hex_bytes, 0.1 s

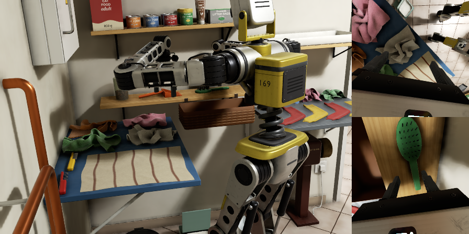R 211 455 1970, -4 99 11, -30 -12 94, 57. L -67 376 1489, 0 100 0, 64 0 -77, 110. Base. Camera 588, -2 31 95, 100 5 0

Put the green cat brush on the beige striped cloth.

8198328468157FE8117B4800800800800800800000800800800
